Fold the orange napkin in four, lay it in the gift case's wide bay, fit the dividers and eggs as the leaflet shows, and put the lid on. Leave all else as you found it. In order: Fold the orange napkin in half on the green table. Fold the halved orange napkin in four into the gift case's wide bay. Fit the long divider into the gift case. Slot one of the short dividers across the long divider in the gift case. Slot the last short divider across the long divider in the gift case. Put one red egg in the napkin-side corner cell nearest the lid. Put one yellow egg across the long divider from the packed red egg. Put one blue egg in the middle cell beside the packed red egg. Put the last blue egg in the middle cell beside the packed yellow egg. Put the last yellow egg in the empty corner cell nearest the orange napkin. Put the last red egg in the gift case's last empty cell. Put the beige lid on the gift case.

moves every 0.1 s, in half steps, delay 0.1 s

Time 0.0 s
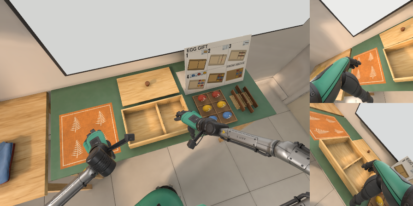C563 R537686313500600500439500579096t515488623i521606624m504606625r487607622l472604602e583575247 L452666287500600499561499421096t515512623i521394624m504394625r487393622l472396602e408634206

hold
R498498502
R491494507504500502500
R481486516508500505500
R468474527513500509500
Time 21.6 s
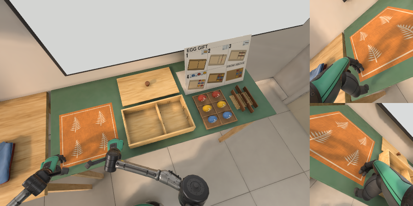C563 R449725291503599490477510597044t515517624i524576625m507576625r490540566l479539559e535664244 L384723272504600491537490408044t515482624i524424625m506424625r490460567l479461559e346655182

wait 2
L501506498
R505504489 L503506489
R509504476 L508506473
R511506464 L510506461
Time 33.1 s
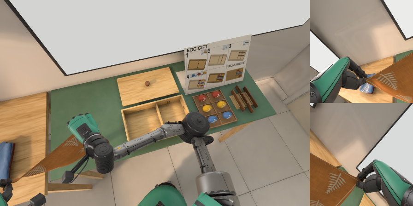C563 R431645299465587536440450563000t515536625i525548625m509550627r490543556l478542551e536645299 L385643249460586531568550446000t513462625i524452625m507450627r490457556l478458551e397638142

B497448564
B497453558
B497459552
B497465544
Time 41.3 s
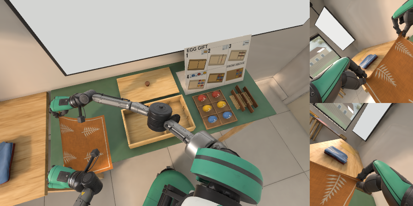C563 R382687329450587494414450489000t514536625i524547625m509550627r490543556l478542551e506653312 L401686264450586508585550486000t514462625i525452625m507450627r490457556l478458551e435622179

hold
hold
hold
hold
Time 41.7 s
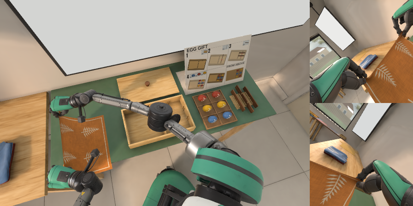C563 R382687329450587494414450490000t514536625i524547625m509550627r490543556l478542551e506653312 L401685264450586508585551486000t514462625i525452625m507450627r490457556l478458551e435622179

hold
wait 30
R513518500502500495500 L513516500499500494500e502502508
R528534502502500490500e522502518 L528534502500500491500e502508513
R539534507500502491500 L541534506498500492500
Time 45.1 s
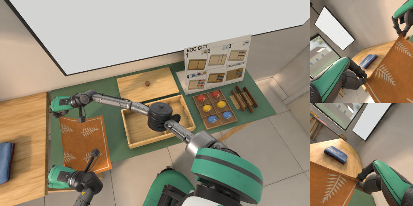C563 R383688329451587494413451489000t514536625i524547625m509550627r490543556l478542551e507653313 L402687264452587508586549486000t514462625i525452625m507450627r490457556l478458551e435622179

R547522512500502496500 L549524509499500494500
R552516514 L553516512
R554512513 L554512513
R552514514 L555514515
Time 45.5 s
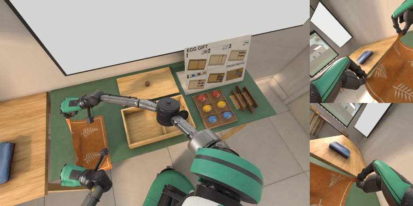C563 R392694331455589495411455490000t514536625i524547625m509550627r490543556l478542551e516655320 L412693266455589508588545486000t514462625i525451625m507450627r490457556l478458551e436625183

R552518514 L552518514e513512534
R550522515 L549524513
R548526516 L547528512
R545530513 L545532513
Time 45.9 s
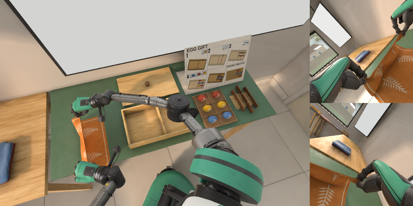C563 R403698334455589495411455490000t514536625i524547625m509550627r490543556l478542551e527657324 L423697269455589507588545486000t514462625i525451625m507450627r490457556l478458551e438629190

R542534512 L544536512
R542538512 L541538511
R539540512 L538540510e520526530
R535540512 L536542509
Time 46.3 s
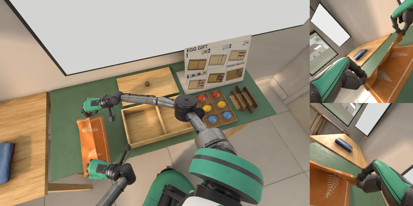C563 R412706337455589495411455490000t514536625i524547625m509550627r490543556l478542551e535660326 L432704272455589507588545486000t514462625i525451625m507450627r490457556l478458551e441635196

R530540510 L533542508e516540519
R527542509 L530542507e515554508
R524542508 L526542507e515556504
R523538506 L523540506e516554501
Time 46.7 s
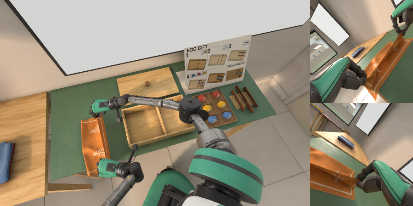C563 R419715339455589495411455490000t514536625i524547625m509550627r490543556l478542551e540665325 L439714274455589507588545486000t514462625i525451625m507450627r490457556l478458551e445644201

R522538504 L522536504e515552499
R512522505 L514520502e510530497
hold
hold
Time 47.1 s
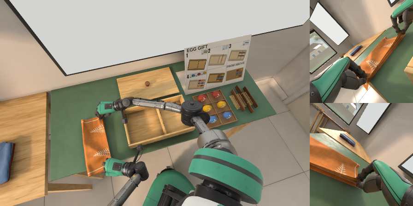C563 R423722341455589495411455490000t514536625i524547625m509550627r490543556l478542551e543668323 L443721275455589507588545486000t514462625i525451625m507450627r490457556l478458551e448653201

hold
L500500500
Rt502516495 Lt502485495i497507497m499508495
Rt502510497i499500500m498497497r500498502l501499502 Lt502491497i499501499m499502497r500502502l500500501
Rt501500498i500510501m498507498r500498503l501499503 Lt501502499i501489502m500492499r500504504l501501503
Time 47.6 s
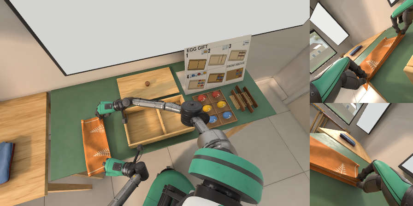C563 R423722341455589495411455490000t514536625i524547625m509550627r490543556l478542551e542668323 L443721276455589507588545486000t514462625i525451625m507450627r490457556l478458551e448653201

Rt501493499i500517502m499514499r500498506l501498507 Lt501508499i500485501m499486499r500501506l501502507
Rt501491499i500516500m499514499r500499505l500499504 Lt501510500i500487499m500486499r500501505l500502504
Ri499510499m499509500 Li498492499m500491500
Rt500497500i499503499r500500502l500500502 Lt500503500i499497499m500497500r500500502l500500502
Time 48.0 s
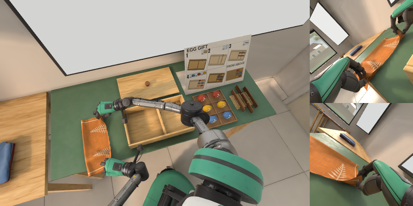C563 R423722341455589495411455490015t515532624i524562626m507562625r490541561l479540556e542668323 L443721275455589507588545486015t515467624i525438626m506438625r490459562l479460557e448653201

Rr500500502 Li499500500r500500502
R506498499t500497500i500502500m500503500r500500502 L504498500t500502500i500498500m500498500r500500502
R521492503t500497500r500500502l500500501 L521492505t500503500r500500502l500500501e507514501
R536482509t500496500i500503500m500503500r500500502 L536482509t500504500i500497500m500497500r500500502e513526503
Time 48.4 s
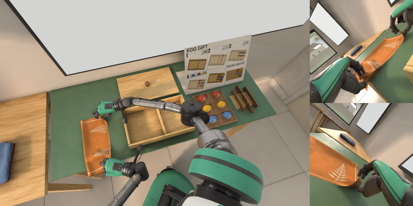C563 R424722341455589495411455490023t515528624i523566625m506566625r490541564l478540558e544668324 L444720276455589507588545486022t515471624i524434625m506434625r490459564l478460558e449654201

R535464507t500492500i500508500m500507500 L537464506t500508500i500493500m500493500e509526496
R527450500t500491500i500509500m500509500l501499501 L526448503t500510500i500491500m500491500l501501501e503522487
R518438491 L508440498500502500500i500492500m500492500e491508482
R513440482498500496500 L488444495499506498500
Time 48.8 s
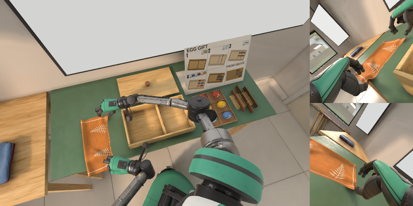C563 R430715342455589495411455490036t515521624i524573625m506573625r490541566l478540559e551663327 L450713277456589507588545486036t515478624i524428625m506428625r490459566l478461559e450658200

R507454479499500494500e514450520 L463458494497518495500
R504470478500502491500 L445474492494528492500
R505482475499504489500 L430484490493534490500
R505484470501504488500 L423488489494534487500
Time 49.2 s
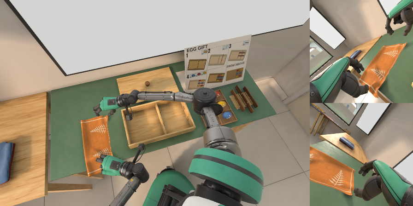C563 R432705337459591496409459491044t515518624i524576625m506577625r490541566l479539559e555651332 L442704276461592511587540471045t515483624i524424625m506423625r490459566l479461560e440651187

R504484469501504488500 L421490490494534487500
R504486469499504489500 L422490492494536487500e470460423
R504488469499504489500 L422490492494536487500e478460428
R504490469499504489500 L422490492494536487500e484466437
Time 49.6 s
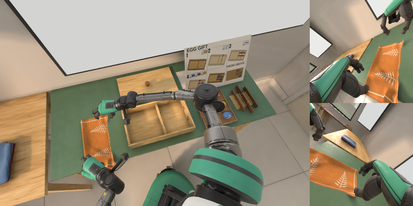C563 R434702331467594498406467494044t515518624i524576625m506577625r490541566l479539559e555648333 L426702274473595514579530447045t515483624i524424625m506423625r490459566l479461560e434643171

R504492469501504488500 L428498489494534487500e490472449
R506494463501506488500 L436506489495534489500e494476461
R509498446500512491500 L456512493496536491500
R516508429498520492500 L472514494497536495500
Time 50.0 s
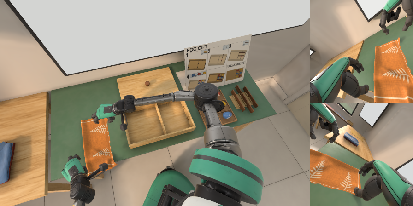C563 R435701325473596499404473497044t515518624i524576625m506577625r490541566l479539559e554648333 L413702272484598515567522430045t515483624i524424625m506423625r490459566l479461560e433639164

R520518419498526492500 L484514495496536497500
R520524416498528492500 L488516495496538497500
R520526414498530492500 L491518496496538497500
R520526414498530492500 L491520496496536497500
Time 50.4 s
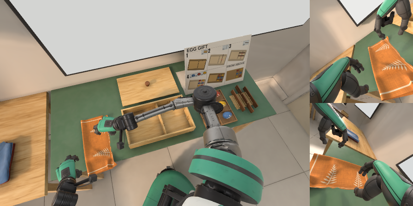C563 R439704309479598502403479514044t515518624i524576625m506577625r490541566l479539559e553652331 L409706271491598515546518413045t515483624i524424625m506423625r490459566l479461560e432635162

R521526416499528494500 L493520495497534499500
R521526420499526494500 L491520496497532499500
R519522430499522494500 L494518496497528499500e502534499
R514518444499518494500 L498516496497524499500
